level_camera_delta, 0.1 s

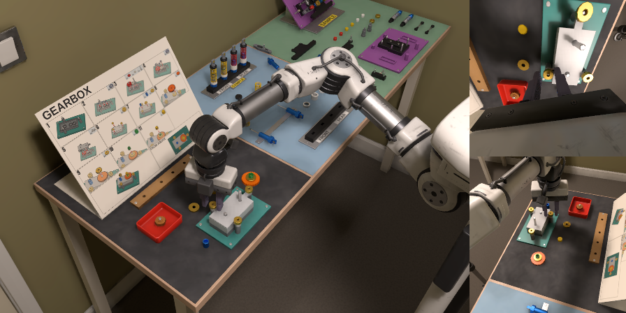R -54 892 743, 0 100 0, 94 0 -35, 27. Camera 952, 0 70 71, 100 0 0

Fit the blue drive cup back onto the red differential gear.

R500490499500494500506
